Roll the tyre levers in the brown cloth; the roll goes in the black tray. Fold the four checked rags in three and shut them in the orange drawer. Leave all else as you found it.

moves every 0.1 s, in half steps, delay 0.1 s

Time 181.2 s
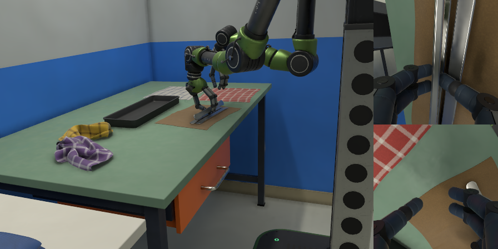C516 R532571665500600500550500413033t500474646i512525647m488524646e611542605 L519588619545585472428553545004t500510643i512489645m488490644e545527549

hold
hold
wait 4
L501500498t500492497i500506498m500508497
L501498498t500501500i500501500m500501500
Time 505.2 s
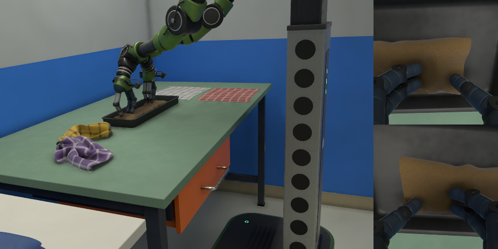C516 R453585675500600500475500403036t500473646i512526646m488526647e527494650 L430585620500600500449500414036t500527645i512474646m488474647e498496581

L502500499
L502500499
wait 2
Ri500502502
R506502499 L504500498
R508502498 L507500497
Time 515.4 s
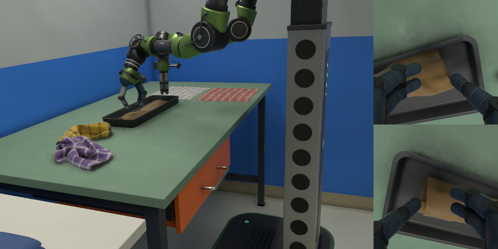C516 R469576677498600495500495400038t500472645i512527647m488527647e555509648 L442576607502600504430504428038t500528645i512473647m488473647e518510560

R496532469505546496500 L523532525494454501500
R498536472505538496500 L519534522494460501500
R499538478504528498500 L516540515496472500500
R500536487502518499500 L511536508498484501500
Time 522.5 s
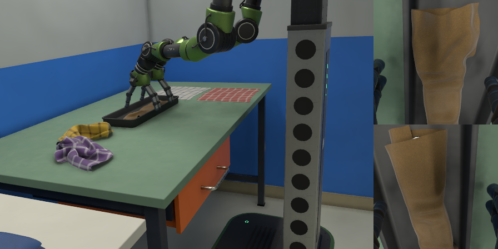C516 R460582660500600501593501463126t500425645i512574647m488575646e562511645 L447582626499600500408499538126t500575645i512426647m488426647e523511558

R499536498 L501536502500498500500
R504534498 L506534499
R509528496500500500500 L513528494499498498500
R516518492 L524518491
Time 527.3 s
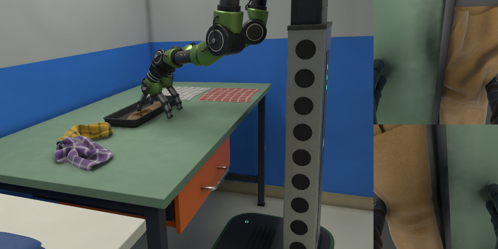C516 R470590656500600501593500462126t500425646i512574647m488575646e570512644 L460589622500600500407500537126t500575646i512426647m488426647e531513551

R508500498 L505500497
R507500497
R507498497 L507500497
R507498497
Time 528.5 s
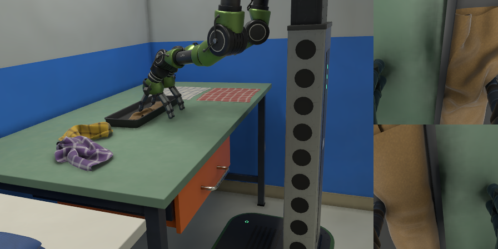C516 R472590655500600501593500462126t500424645i512574647m488575646e572513644 L461590621500600500407500537126t500575646i512426647m488426647e532513550

R510498498t500503501
L505498497
R507500497 L505498497
R507500497 L505500497
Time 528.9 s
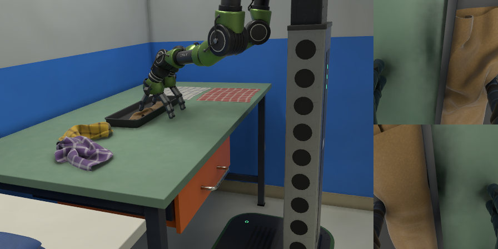C516 R473590655500600501593500462126t500425645i512574647m488575646e573513644 L462589621500600500407500537126t500575646i512426647m488426647e532513550

R509500496 L505500497
hold
R507500497t500503502
L504498498
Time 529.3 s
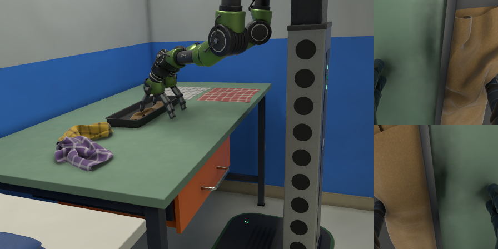C516 R474590655500600501593501462126t500424645i512574647m488575646e574513644 L462590621500600500407500537126t500575646i512426647m488426647e532513549

hold
hold
hold
hold
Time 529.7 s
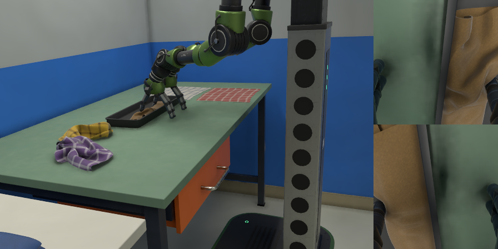C516 R474590654500600501593501462126t500424646i512574647m488575646e575513644 L462589621500600500407500537126t500575646i512426647m488426647e532513549

Rt500504501
Lt500498501
Rt500504501
hold
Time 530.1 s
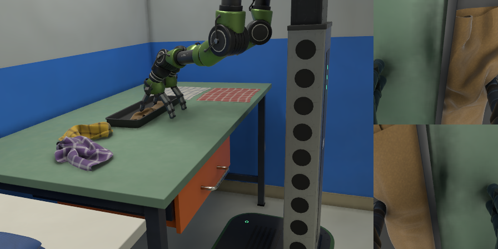C516 R474590654500600501593501462126t500425646i512574647m488575646e575513644 L462589621500600500407500537126t500575646i512426647m488426647e532513549

L502500499
hold
hold
Rt500502501
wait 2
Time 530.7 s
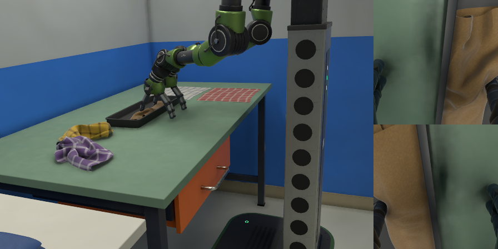C516 R474590654500600501593500462126t500426646i512574647m488575646e575513644 L462589621500600500407500537126t500575646i512426647m488426647e532513549

hold
R500494500t500501501 L502494499
R500488500 L500488500
R496476502 L498476501t500498500
R495462504 L494462501
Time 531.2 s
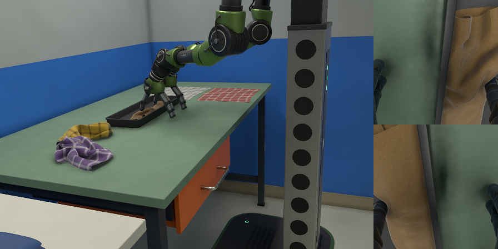C516 R474589654500600501593500462126t500426646i512574647m488575646e575513644 L462589621500600500407500537126t500574646i512426647m488426647e532513549

R496450515t500499499 L488450493t500501500
R498442528 L479442483t500502500
R499442540 L471442472
R501444550498502501500 L465444463502500499500
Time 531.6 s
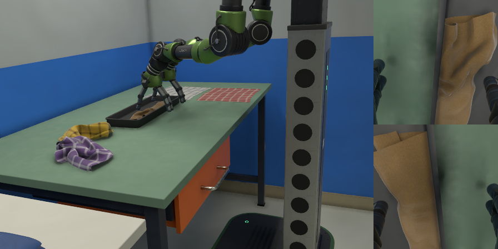C516 R473581657500600500593500462126t500426646i512574647m488575646e575513644 L460581619500600500407500537126t500575646i512426647m488426647e533513549

R504452560496506500500t500499500 L460452453504496498500
R507460565492510502500 L457460447507490497500
R509472571486516504500 L455474442513482494500
R510482573481522507500 L454484440518478491500
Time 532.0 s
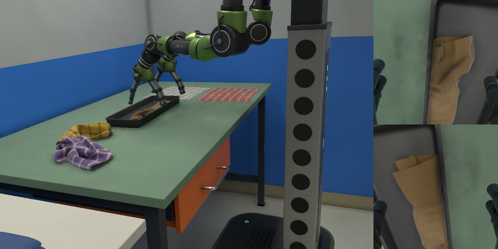C516 R474574667499600497591499459126t500425646i512574647m488575646e575513645 L453573612502600503406501535126t500575646i512426647m488426647e533513547

R511488575477526508500 L453490438522474490500
R511492575477528507500 L453494438523472487500
R511494575476528505500 L453494438521472488500
R510494573476528505500 L454494440520472486500
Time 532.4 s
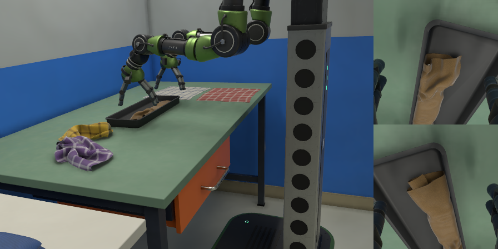C516 R475572679494599485585497447126t500425646i512574647m488575646e574513647 L446572602507599515402504521126t500575646i512426647m488426647e533513546

R508494565478524504500 L459494446516476488500
R509496553481520502500 L465496454515480489500
R507496539487514501500 L476498467510486493500
R506496526492510502500 L484498476506490495500
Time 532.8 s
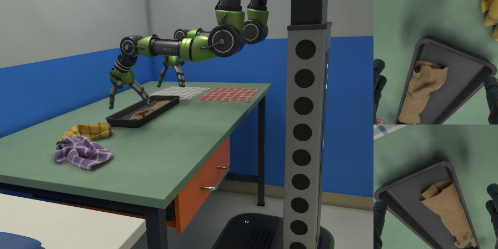C516 R476571689490596474577491437126t500425646i512574647m488575646e572512650 L439571594511596526401509508126t500575646i512426647m488426647e531513546

hold
hold
hold
hold
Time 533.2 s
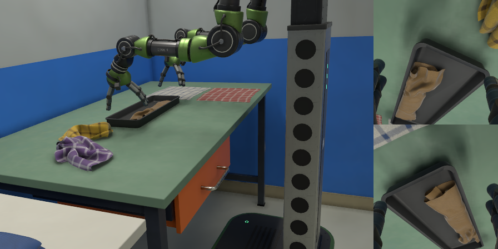C516 R476571691488595472575490434126t500425646i512574647m488575646e571512651 L437571592512595528401511505126t500575646i512426647m488426647e530513546

R500500496502498499500 L501500502
R499500487 L503500505499504503500
R495502476506494499500 L508502512495506504500
R489502463509492500500 L511502519492510506500
R484504448513486499500 L515504526491514509500
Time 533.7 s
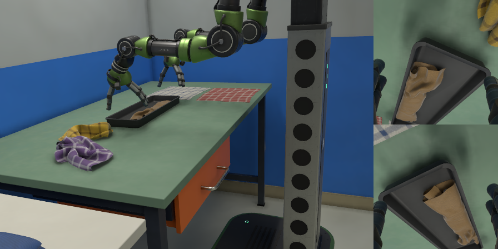C516 R476571689489596473576491436126t500425646i512574647m488575646e571512651 L438571593511596527401510507126t500575646i512426647m488426647e530513546

R481504436516484497500 L517506532487516510500
R479506428519480498500 L519508535485518511500
R478506424519480498500 L521508539485520511500
R477508423519480498500 L521508541485522511500
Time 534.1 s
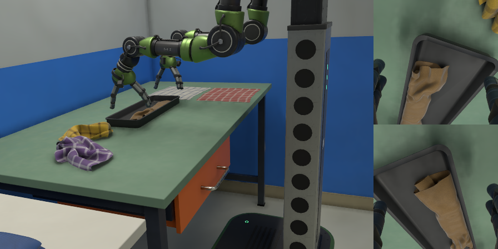C516 R473572679493598481582495442126t500425646i512574647m488575646e572512649 L440572598508598519401505516126t500575646i512426647m488426647e530513547

R477508423520480495500 L523508540483522510500
R477508423520478495500 L521508541483522510500
R477506423518478496500 L521508541483520510500
R477508423517480494500 L521510539484520508500
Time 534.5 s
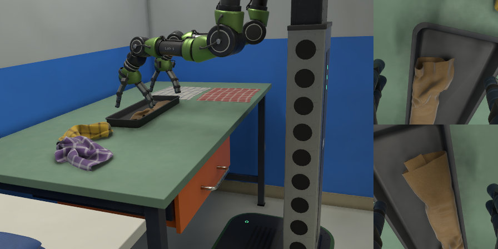C516 R469574667497600492588499452126t500425646i512574647m488575646e571512646 L443574605504600509404501527126t500575646i512426647m488426647e531513548

R478512424515482495500 L522514536486518507500
R484528433511486495500 L520526528489514505500
R490542441 L518540520
R494554445 L517550512
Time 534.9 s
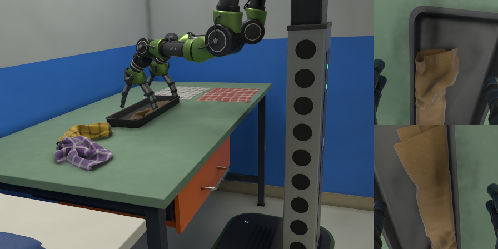C516 R465577655500600500592500461126t500425646i512574647m488575646e568512644 L446577610500600500407500536126t500575646i512426647m488426647e530513550

R496558449 L518554509
R504558456 L521554503
R512552464 L528550498
R519536474 L536534492
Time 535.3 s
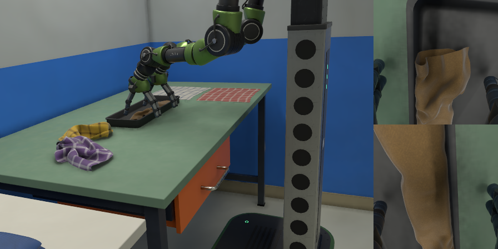C516 R465586648501600500592499462126t500425646i512574647m488575646e565511643 L449586612500600500407500537126t500575646i512426647m488426647e529513550

R522518481 L541518488
R522506490 L536504487
R517500494 L526500490
L516500492
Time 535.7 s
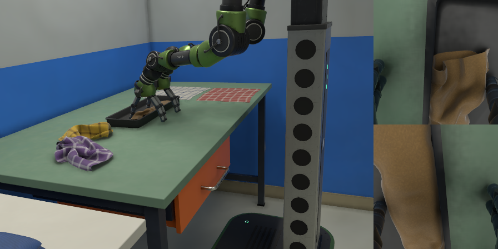C516 R468590645501600500592499462126t500425646i512574647m488575646e567512642 L455590610500600500407500537126t500575646i512426647m488426647e534513547

hold
hold
hold
R502498499
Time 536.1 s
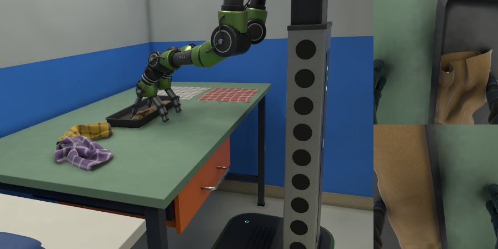C516 R468590644501600500592499462126t500425646i512574647m488575646e568512642 L456590609500600500407500537126t500575646i512426647m488426647e534513546

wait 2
R504498498 L504498498
R505498497
L505498497
R507500497 L508500498
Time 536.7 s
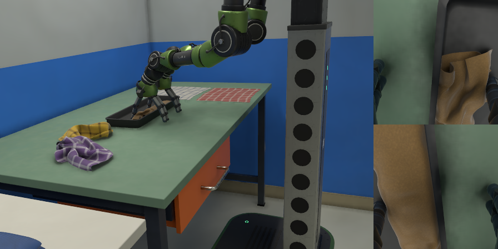C516 R469590644501600500592499462126t500424646i512574647m488575646e568512642 L456589609500600500407500537126t500575646i512426647m488426647e534513546

R507500497 L508500498
R507500497 L508500498
R508498498 L507498497
R508500498 L507498497
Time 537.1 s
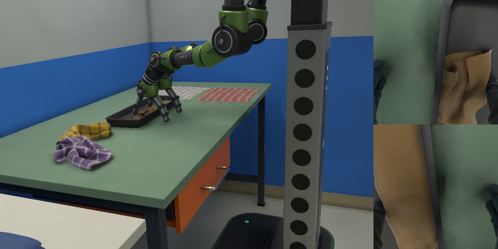C516 R469590644501600500592500462126t500424646i512574647m488575646e569512642 L457590609500600500407500537126t500575646i512426647m488426647e535513546

R508500498t500501500
R507500497 L505498497
hold
hold
